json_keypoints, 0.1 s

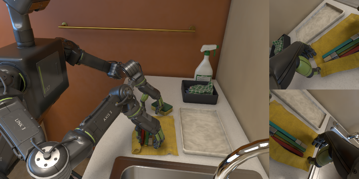R 509 -107 960, -5 -1 -100, 100 5 -5, 41, tips 15 18 124, 21 75 125, 4 75 125, -13 76 122, -28 78 109. L 505 102 960, -3 -1 -100, -100 0 3, 42, tips 15 -18 124, 21 -75 125, 4 -75 126, -13 -76 122, -28 -78 110. Base. Camera 538 -699 1483, -12 88 -46, 99 14 0
{"right": {"points": [514.7, -105.9, 1079.6, 478.5, -108.3, 961.2, 539.8, -105.3, 958.3], "thumb": [14.8, 18.3, 124.1], "index": [20.9, 74.8, 125.1], "middle": [3.7, 74.7, 125.1], "ring": [-12.7, 75.8, 121.5], "little": [-27.7, 77.8, 109.4]}, "left": {"points": [509.5, 102.4, 1080.1, 474.5, 101.5, 961.2, 536.4, 101.8, 959.2], "thumb": [14.6, -18.4, 124.2], "index": [21.0, -75.4, 125.5], "middle": [3.9, -75.3, 125.6], "ring": [-12.6, -76.0, 121.9], "little": [-27.5, -77.6, 109.6]}, "base": [0.0, 0.0, 0.000]}

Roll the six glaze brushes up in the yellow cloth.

{"right": {"points": [508.3, -107.0, 1085.6, 476.1, -108.8, 966.0, 537.5, -105.8, 965.2], "thumb": [15.1, 17.9, 123.7], "index": [20.9, 74.9, 125.1], "ring": [-12.7, 75.9, 121.5], "little": [-27.2, 78.1, 109.5]}, "left": {"points": [503.9, 102.4, 1086.1, 471.9, 102.0, 966.4, 533.8, 102.3, 965.8], "thumb": [15.1, -18.5, 124.9], "index": [21.0, -75.5, 125.5], "middle": [3.9, -75.6, 125.4], "little": [-27.6, -77.8, 109.6]}, "base": [-0.1, -0.1, 0.000]}
